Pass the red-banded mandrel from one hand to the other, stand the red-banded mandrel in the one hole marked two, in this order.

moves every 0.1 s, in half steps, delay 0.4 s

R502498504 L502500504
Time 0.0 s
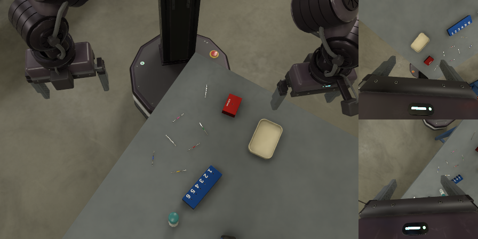C567 R453661335500600500599500515110e425590406 L571667332500600500401500485110e583596409

hold
R498498504
R494496504498498498500
R492494506498498496500
R488494506498498494500
R484494508498496492500
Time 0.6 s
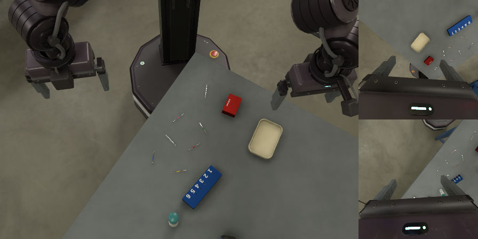C567 R452661335500600500599500515110e425590406 L571667332500600500401500485110e583596409

R482494509498494492500
R480492509498494490500
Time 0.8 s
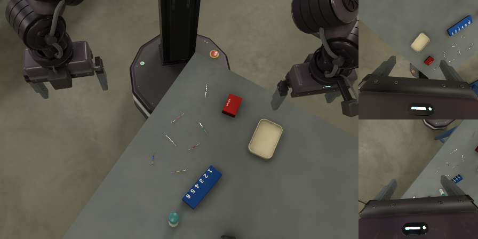C567 R451660335502600500599498516110e424590407 L571668332500600500401500485110e583596409

R478492511498494488500
R476492513496492486500
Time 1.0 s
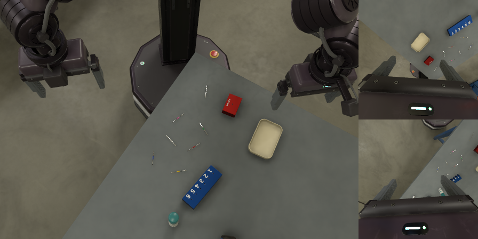C567 R449660336505600499598495518110e421590408 L571667332500600500401500485110e583596409

R476494517494490484500
R477496519494488484500
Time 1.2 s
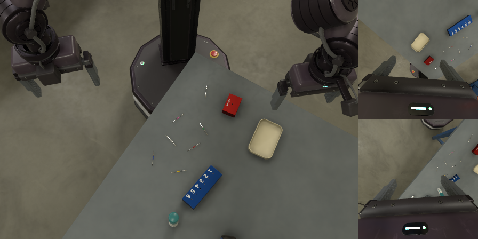C567 R447659337509600498598492520110e418591410 L571667332500600500401500485110e583596409

R477496519491486482500
R479498519491486480500
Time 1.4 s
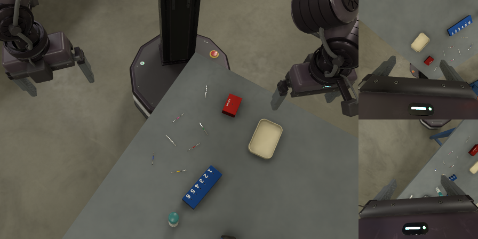C567 R444658337514599497596487523110e414593413 L571668332500600500401500485110e583596409

R481500519489486478500
R487502518487482476500
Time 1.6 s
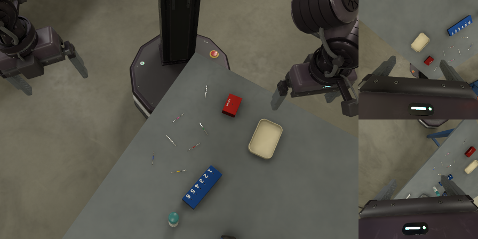C567 R441658339521598495594482528110e409595416 L571667332500600500401500485110e583596409

R491504520485480474500
R497504522483480474500
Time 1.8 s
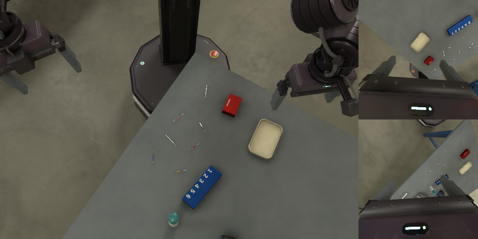C567 R439658341529596493591475534110e404599420 L571667332500600500401500485110e583596409

R503504522479478473500
R511506520477476471500
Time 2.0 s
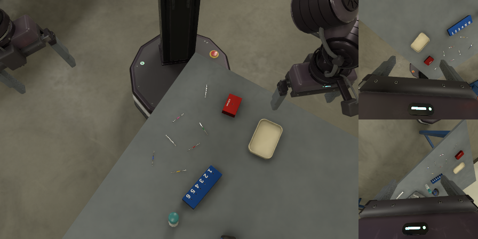C567 R437659343538592491586469541110e398603424 L571667332500600500401500485110e583596409

R515508518475476471500
R516510516473476471500
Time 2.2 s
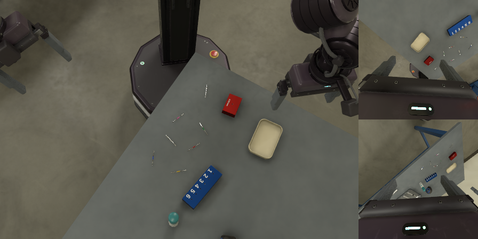C567 R436659345548587488579464550110e393610427 L571667332500600500401500485110e583596409

R514520510471478471500
R514530504471480471500
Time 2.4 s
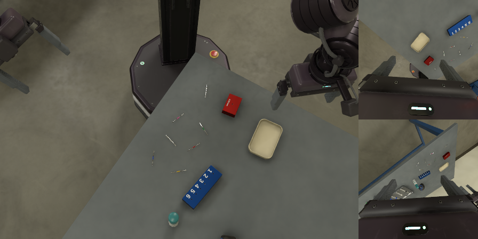C567 R437660347558580486569460560110e389619431 L571667333500600500401500485110e583596409

R522540497471480473500e496574504
R538542491471478475500e508578486
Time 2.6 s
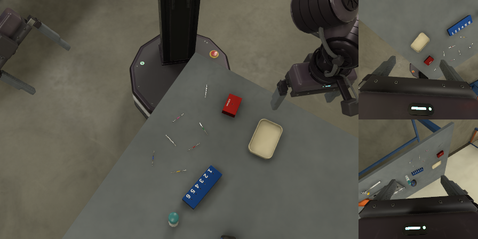C567 R439661348569571484559460570110e386628433 L571667332500600500401500485110e583596409

R558540488469474475500e517580469 L502498504
R580540490467472475500e523578461
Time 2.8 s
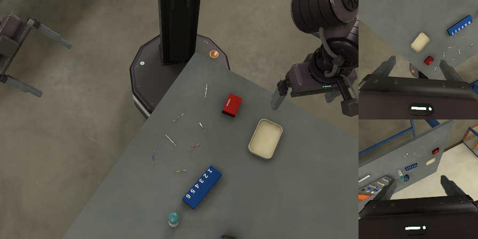C567 R440665348577561482548462579110e385639435 L571667332500600500401500484110e583596409

R594540491467470479500e531568453
R604534493468470483500e536558443
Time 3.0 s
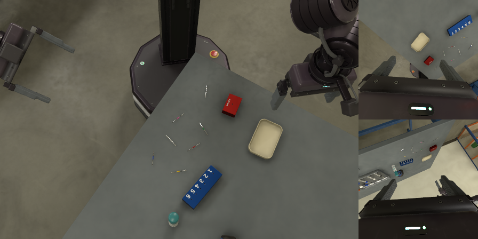C567 R443670347584551483538467586110e385648434 L571667333500600500401500485110e583596409

R608532495470468487500e542544437
R610532501472468491500e546534433
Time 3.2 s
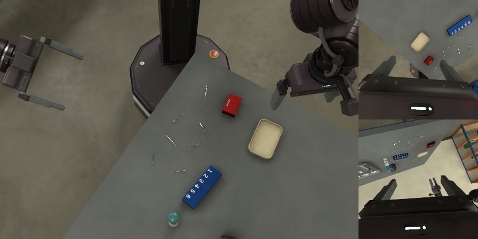C567 R452674345591540487525475594110e388656430 L571667332500600500401500484110e583596409

R614528505470468495500e548522433
R616526511468466497500e550512431
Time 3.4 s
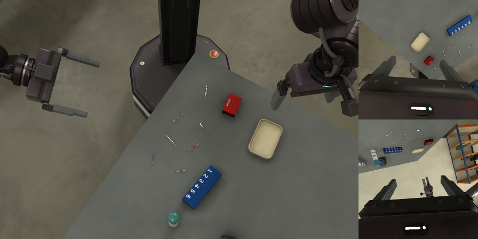C567 R463678343594533493512486598110e392663424 L571667332500600500401500484110e583596409

R615522517468464499500e554502428
R613520523466464501500e558494428
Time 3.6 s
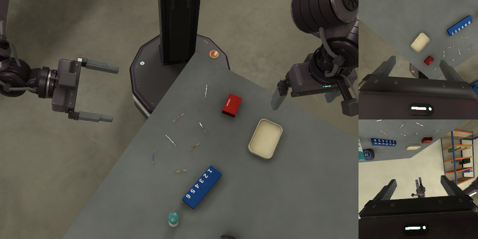C567 R475682343596528502499496600110e397667417 L571667332500600500401500484110e583596409

R609520527464462503500e560482430
R601520531462462505500e560474430
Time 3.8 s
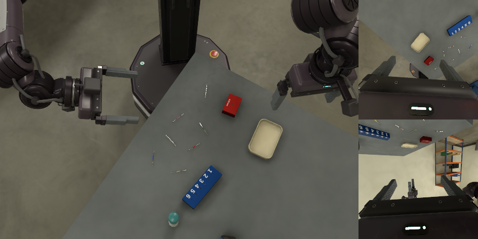C567 R488685344595528512485509599110e402668410 L571667332500600500401500485110e583596409

R591520531462462507500e562466436
R579522532462462509500e562458440
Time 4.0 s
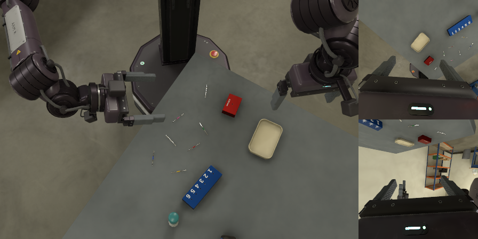C567 R500688346593530521472521593110e408668403 L571667332500600500401500484110e583596409

R567524528460462511500e562450444
R553526523460462513500e563446452
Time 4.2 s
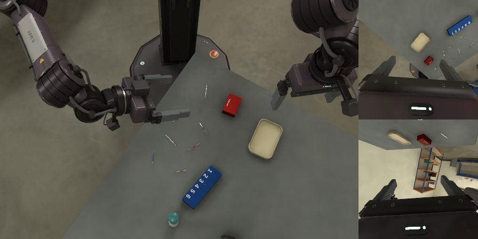C567 R512690349589535531458534584110e414665395 L571667332500600500401500485110e583596409

R540528517460462515500e565442458
R526528511460464515500e559438464
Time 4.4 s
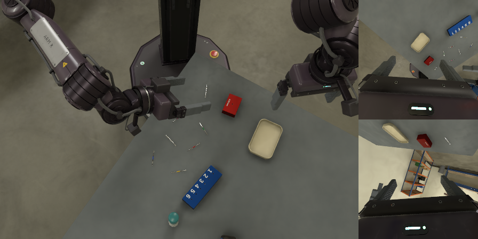C567 R521693352582543538445544571110e421660389 L571667332500600500401500484110e583596409

R514526502462466517500e557436472
R504522494462466517500e555434478
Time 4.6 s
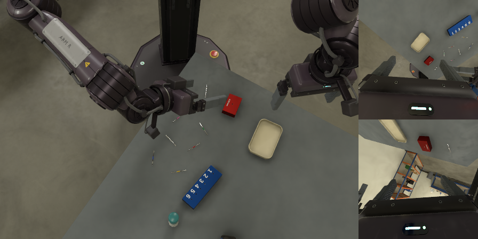C567 R527696354574552542433550555110e427655384 L571667332500600500401500485110e583596409

R494518486465468519500e556440484
R485514478465470519500e554438492
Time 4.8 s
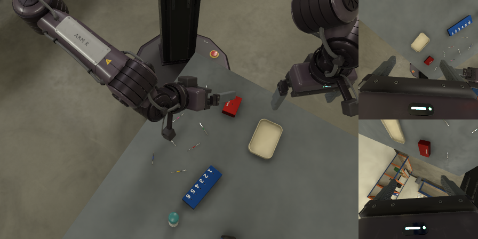C567 R530699355565563544424553536110e433648381 L571667332500600500401500485110e583596409

R479510473467472519500e552440497
R473504467469474521500e548446499
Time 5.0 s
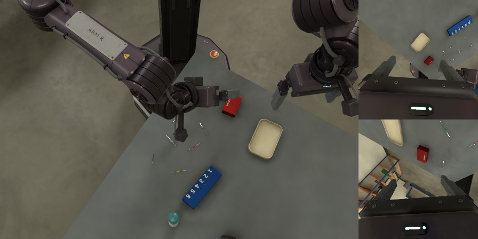C567 R530702354554573542417552518110e438641379 L571667332500600500401500485110e583596409

R469498465471476521500e546446503
R467492461473478519500e540446507
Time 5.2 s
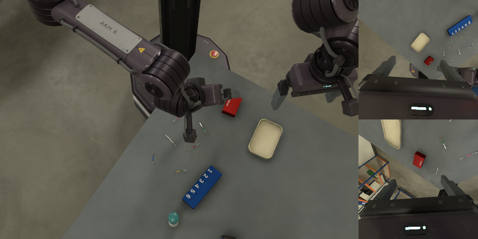C567 R529704352544582537412547501110e443634378 L571667332500600500401500485110e583596409

R467488459475478519500
R467484461477480519500
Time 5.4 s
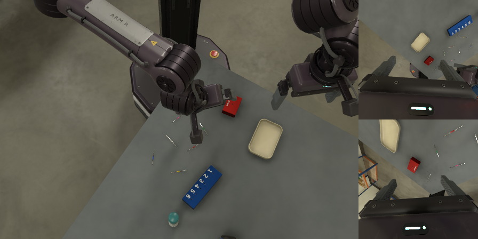C567 R526704347534589531409539487110e448628378 L571667332500600500401500484110e583596409

R467480463478484517500e532464509
R467478467480486515500e530466509
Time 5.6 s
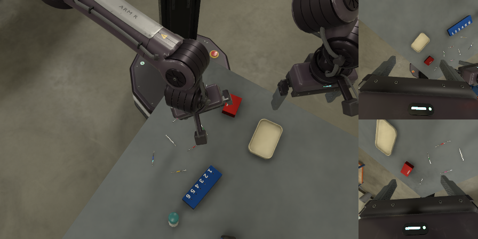C567 R522704343525594524408531475110e451622378 L571667332500600500401500485110e583596409

R471478471482488515500e526474509
R475480475486492512500e524480509
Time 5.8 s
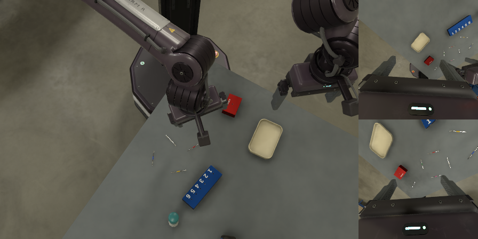C567 R519702338517597517409522465110e455617379 L571667332500600500401500485110e583596409

R477480479488492510500e522482507
R481484483490494508500e518488505
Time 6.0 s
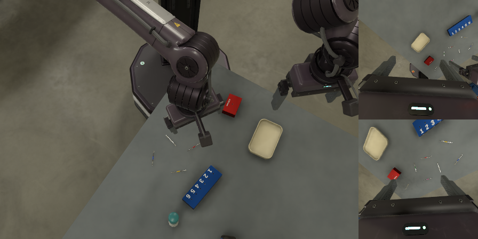C567 R515700334510599511410514459110e457613381 L571667332500600500401500485110e583596409

R488488488494496506500
R492492494496498504500
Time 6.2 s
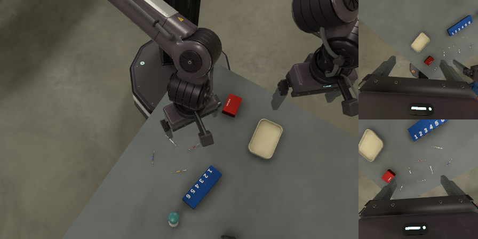C567 R512698331505600505411507455110e459610382 L571667333500600500401500485110e583596409

hold
hold
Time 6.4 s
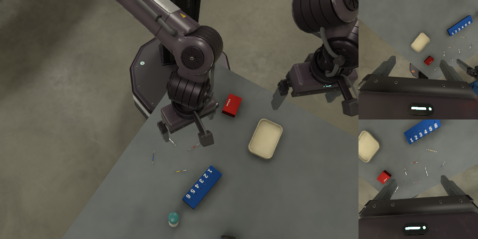C567 R510696328502600502412502453110e460608383 L571667332500600500401500485110e583596409

hold
hold
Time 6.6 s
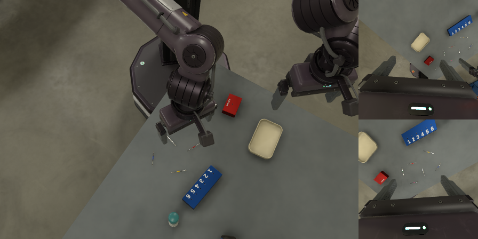C567 R509695327500600500412500452110e460607383 L571667332500600500401500485110e583596409

R498498504
R498498506
hold
R498498504
hold
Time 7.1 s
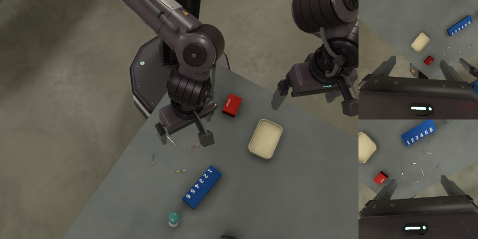C567 R509695327500600500412500452110e460607383 L571667332500600500401500485110e583596409

hold
R500502502500492500460 L498504504498500502460
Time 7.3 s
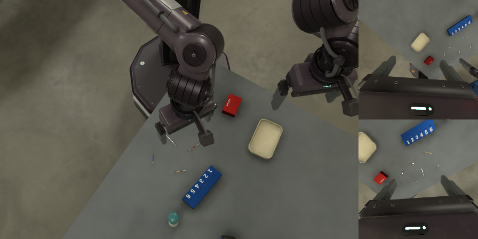C567 R509695327500600500412500452110e460607383 L571667332500600500401500485110e583596409

R500506502500484500460 L494508506496498506460
R502512504500474500460 L492512506492498510460
R504518504500464500460 L490518506490498512500
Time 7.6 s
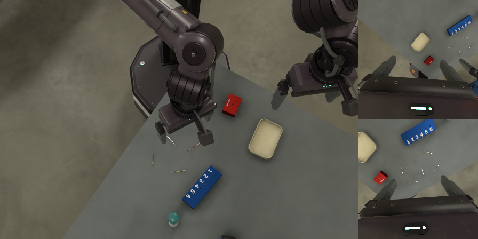C567 R509695327500600500412500452110e460607383 L571667332500600500401500485110e583596409

R504522502500452500460 L486522508486496516460
R504526502500446500460e512518492 L482524507485494520460
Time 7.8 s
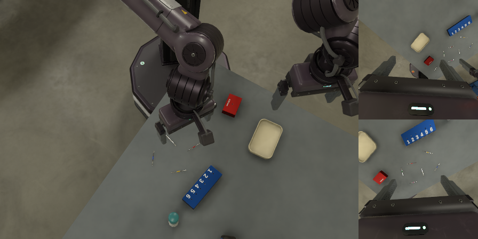C567 R509695327500600500414500448109e460607383 L571668332499600499401499484110e586596410

R504526502500444500460e510528488 L482522507485494522460
R504528500500444500461e508528490 L480524507485496520460
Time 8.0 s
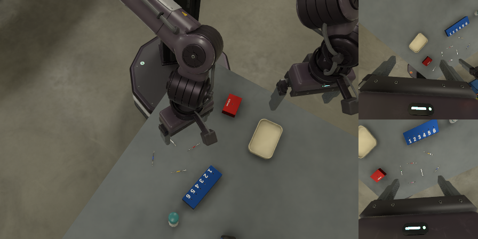C567 R509697327500600500421500439081e461607383 L570670333495600496402494484097e593597411

R504528500500444500500e506528492 L480524505485496520469
R504526502500444500500e510526492 L480522507485494520500
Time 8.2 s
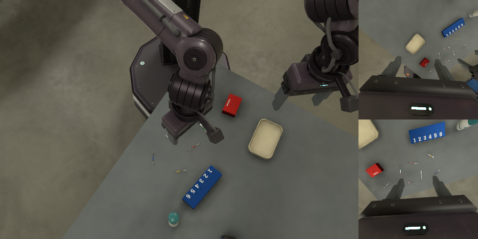C567 R510700327500600500434500425064e462609383 L568672333488599490402487482069e602600414

R502526502500444500500e510526492 L482522507485494520500
R502526502500442500500e510522494 L482522507485496520500
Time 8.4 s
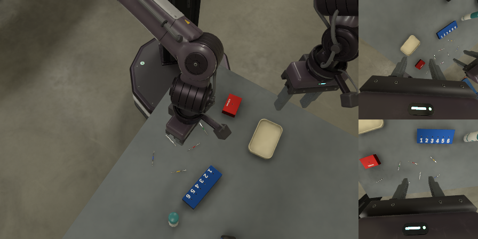C567 R511703327500600500452500412035e462611381 L566675334481597484404478481040e609603416

R502528502500444500500e510524494 L482522507485496520500
R504528500500444498500e512524494 L480522507485496520500
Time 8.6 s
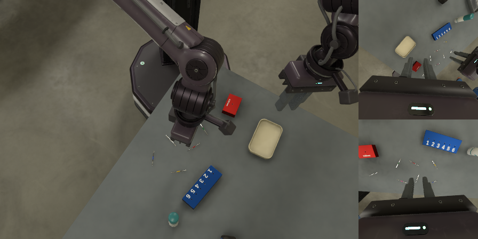C567 R511706327500600500472500404018e462614381 L564678334474594479407470481016e616607419

R504528500500444498500e512526494 L480522507485496520500
R502528502498448500500e514524494 L482522505485496520500
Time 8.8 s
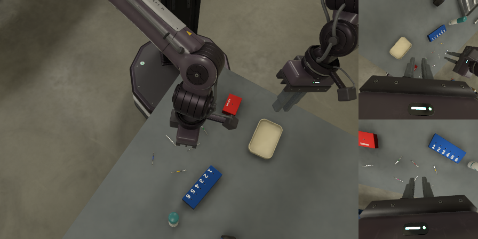C567 R512709327500600500494500400018e463616380 L562681334467590472410461481016e621611422

R500536502498456500500 L482520505485494520500
R500544502500466500500 L482520507485494520500
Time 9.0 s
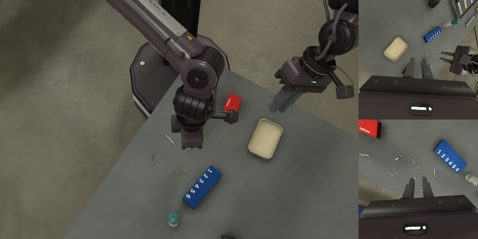C567 R512712327500600500515500401018e463618379 L560683335461586467413453482016e626616425

R500548502500480500500 L484518506487496518500
R498544502500490500500 L488514506488496516500
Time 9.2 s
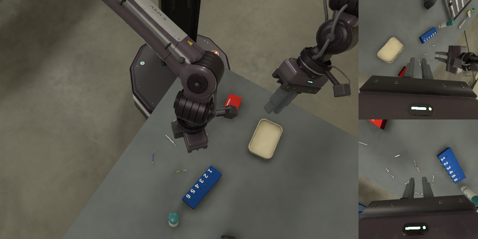C567 R513716326500600500536500407018e464620379 L559686335455580461417446484016e630620428

R496534502 L490510504490498512500
R498522502 L492506504494498506500
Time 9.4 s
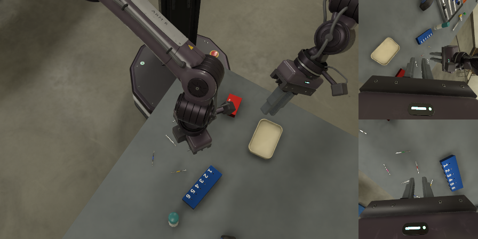C567 R513720326500600500550500413018e465622378 L557688335450574455422439485016e633625431

hold
L496500502
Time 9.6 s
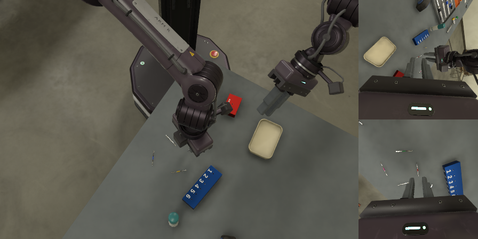C567 R514726326500600500555500417018e467625378 L555690336446568451427433487016e635628433

hold
hold
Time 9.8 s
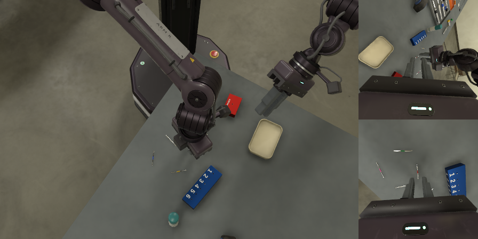C567 R514729326500600500556500417018e467627377 L555692336444565449430430489016e635630434

hold
hold
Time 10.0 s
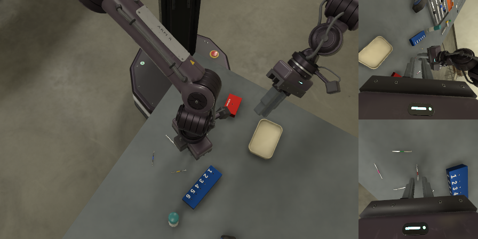C567 R514730326500600500556500417018e467627377 L554692336444564448430429489016e635630434

R496500502 L496498504
hold
R496498502
hold
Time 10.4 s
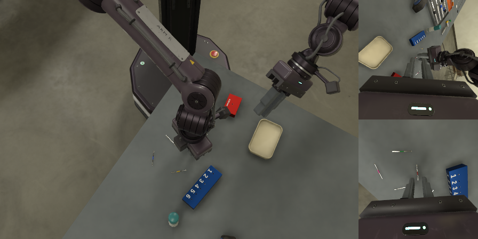C567 R514730326500600500556500417018e467627377 L554692336444564448430430488016e635630434

hold
hold
